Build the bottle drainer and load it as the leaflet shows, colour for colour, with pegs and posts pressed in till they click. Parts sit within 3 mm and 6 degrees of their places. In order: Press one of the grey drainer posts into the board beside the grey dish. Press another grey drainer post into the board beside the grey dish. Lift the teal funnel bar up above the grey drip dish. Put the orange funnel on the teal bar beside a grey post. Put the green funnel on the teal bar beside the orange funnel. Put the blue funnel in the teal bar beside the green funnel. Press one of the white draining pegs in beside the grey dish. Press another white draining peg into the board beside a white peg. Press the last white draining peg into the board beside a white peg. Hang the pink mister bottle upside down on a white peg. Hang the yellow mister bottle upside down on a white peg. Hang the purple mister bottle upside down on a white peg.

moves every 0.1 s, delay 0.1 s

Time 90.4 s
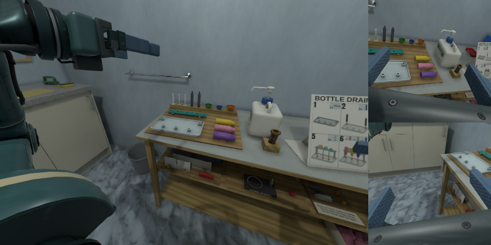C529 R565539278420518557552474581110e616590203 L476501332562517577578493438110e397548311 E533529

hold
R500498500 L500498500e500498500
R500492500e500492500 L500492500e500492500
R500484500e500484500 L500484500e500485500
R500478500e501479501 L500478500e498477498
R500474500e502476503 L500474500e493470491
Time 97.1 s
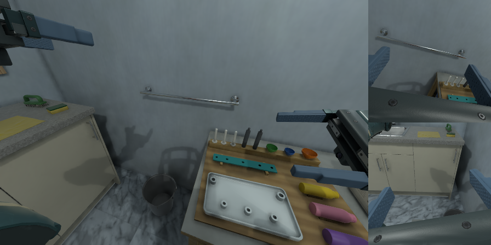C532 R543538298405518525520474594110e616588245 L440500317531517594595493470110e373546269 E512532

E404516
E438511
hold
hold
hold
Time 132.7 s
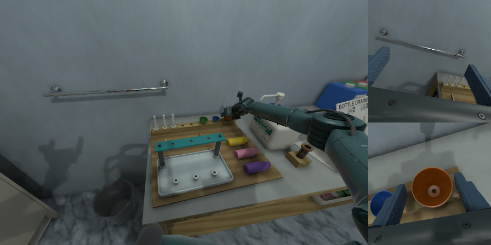C536 R570612419494570571600500508069e593554310 L408498285490517598599493511110e367545214 E488536

R499506502
hold
hold
R500500500499500500484
hold
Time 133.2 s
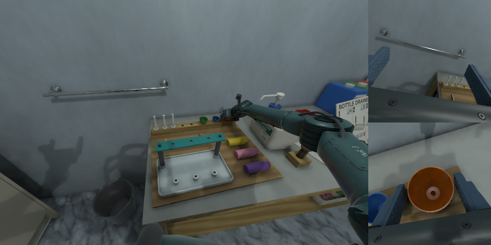C536 R570615420494570571600500508069e591556311 L408498285490517598599493511110e367545214 E488536

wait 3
R500500500500500500496
hold
hold
R500493500
R500484499
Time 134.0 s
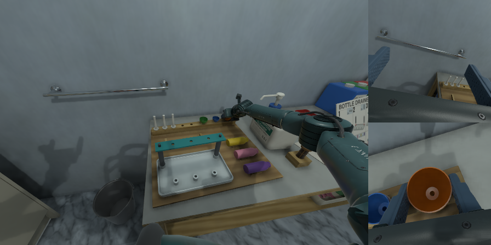C536 R570615420494570571600501508056e590555311 L408498285490517598599493511110e367545214 E488536

R497477496
R492476491e513484494
R481479482500497501500e517484492
R473484473500495500500e518487491
R468487467500495500500
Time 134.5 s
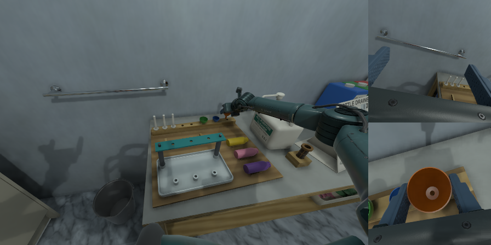C536 R564603414492570571599501511055e596549309 L408498285490517598599493511110e367544214 E488536

R466487465500495500500
R464486464500494500500
R464487465500494500500
R464487465500495501500
R464486464499495501500e503493498
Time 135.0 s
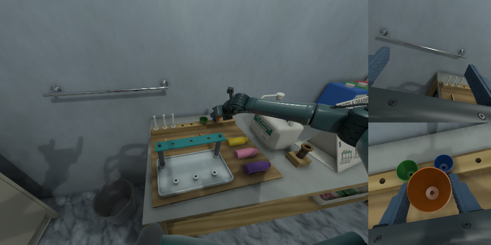C536 R545595395485570570598500521055e604545304 L408498285490517598599493511110e367545214 E488536

R464486464499495500500e500491500
R464486464500495500500e497493502
R464486464500494500500
R464486464500494500500
R464486465500495500500
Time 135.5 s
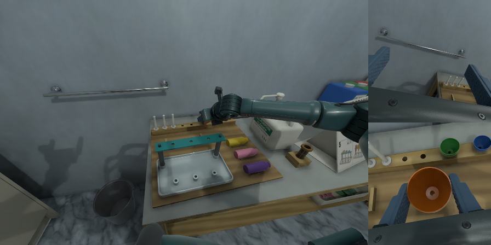C536 R525588375478570568595501530055e604542304 L408498285490517598599493511110e367545215 E488536

R464486465500495500500
R464486464500495500500e483491511
R465487464500495500500e479488512
R464486465500495500500
R465487465500495500500
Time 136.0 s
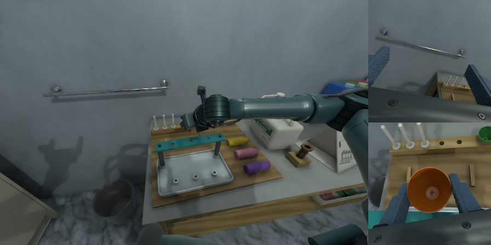C536 R505580355472569566592500539055e596538310 L408498285490517598599493511110e367545214 E488536

R468493467499495500500
R472499472
R480503480500498500500
R489504489
R496504496
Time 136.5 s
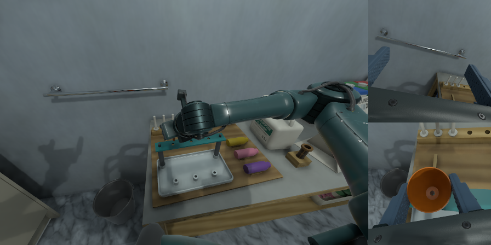C536 R490577340468570564589500545055e582536316 L408498285490517598599493511110e367545214 E488536

R498502499
Re498496500
hold
hold
hold
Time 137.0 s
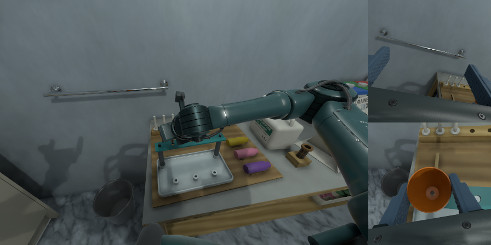C536 R489578339468570564589500545055e581536316 L408498285490517598599493511110e367545214 E488536

R501501502499500500500
R501502503
R501504502499500501500
R500505501
R500505500
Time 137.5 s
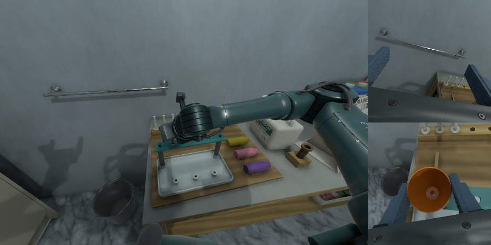C536 R490579340467570563589501545055e581536316 L408498285490517598599493511110e367545214 E488536

R500506500
R500506500
R500505500
R500505500
R500506500
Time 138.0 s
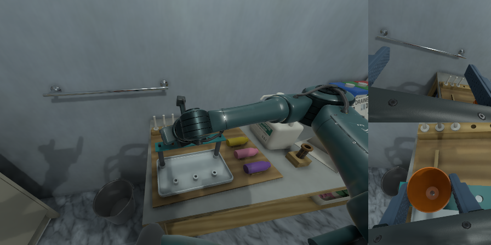C536 R490582340467570563589501545055e581538316 L408498285490517598599493511110e367545214 E488536

R500506500
R500505500
R500505500
R500506500
R500506500
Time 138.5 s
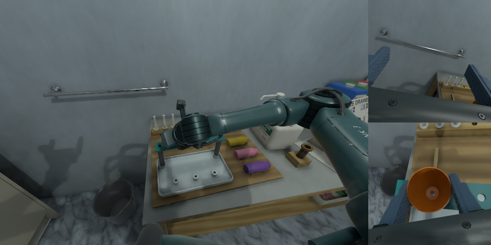C536 R490585340467570563589501545055e581540316 L408498285490517598599493511110e367545214 E488536

R500505500
R500505500
R500505500
hold
R500501499
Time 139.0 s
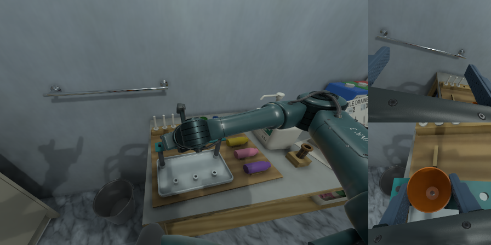C536 R490588340467570563589501545055e581542317 L408498285490517598599493511110e367545214 E488536

hold
hold
R500501500500500499512
hold
R500500501500500500500
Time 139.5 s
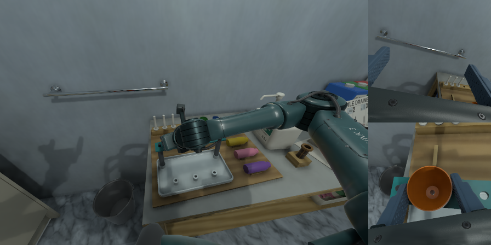C536 R490588340468570563589501545064e581542317 L408498285490517598599493511110e367545214 E488536

hold
R500500500
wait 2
R501493498
R503485497
R510478506500502500500e510485496
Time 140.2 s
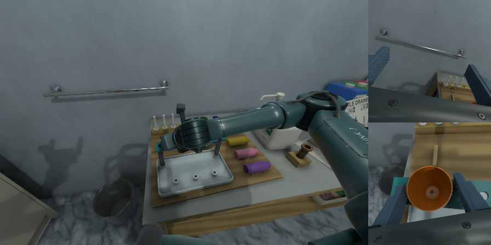C536 R490587340467570563589501545067e581542316 L408498285490517598599493511110e367545214 E488536

R516476519500503500497
R521480532500504500500
R525486541500505500500
R528497544500506500500
R526508543501506500500
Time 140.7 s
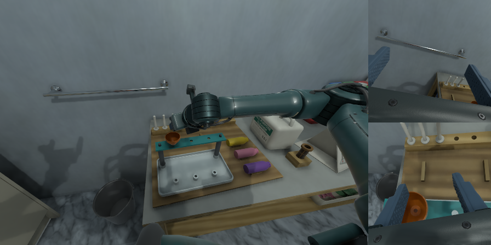C536 R499577352471570565592501540064e590536313 L408498285490517598599493511110e367544214 E488536

R525516543501506499500e509506496
R525520541500506499500
R524521541500506500500
R524523540501506500500
R524522540501505500500
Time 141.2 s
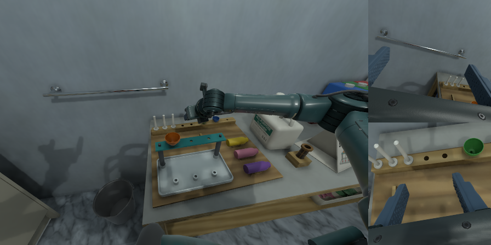C536 R513585376479571568596501529064e594540311 L408498285490517598599493511110e367545214 E488536

R524521540501505500497
R524521540501506500497e491507505
R524522540501506500500
R520522536500505500500
R515521530500503500500
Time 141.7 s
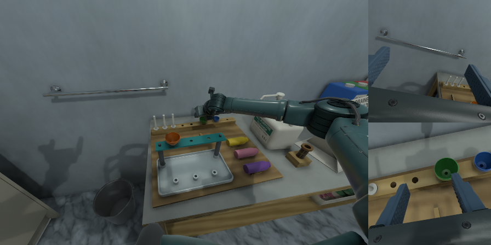C536 R527597398487570570598500518061e591546313 L408498285490517598599493511110e367544214 E488536

R508517519
R502513509
R499507503500501500500
R499502501
hold
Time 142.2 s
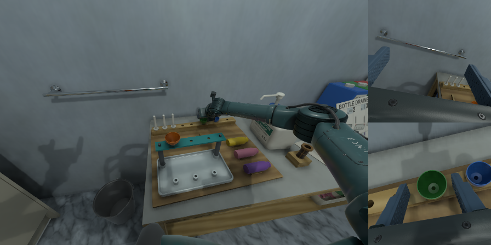C536 R532606407489570571599500515061e586550314 L408498285490517598599493511110e367544214 E488536

hold
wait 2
R500505502
R500511504
R499517506
R499520508499499501500
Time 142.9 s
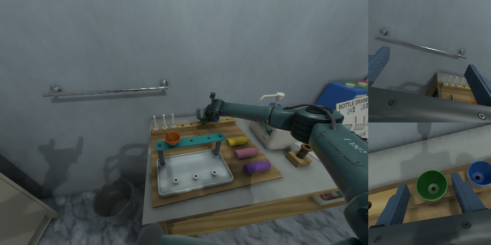C536 R531608408489570571599500515061e584551315 L408498285490517598599493511110e367544214 E488536

R499517507
R500512505
R500505502
hold
R500500500
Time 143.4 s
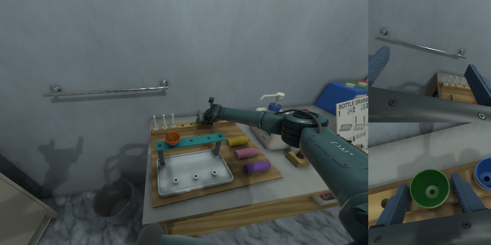C536 R531616411488570570599501515061e580556316 L408498285490517598599493511110e367544214 E488536

R500500500500500500483
hold
hold
hold
hold
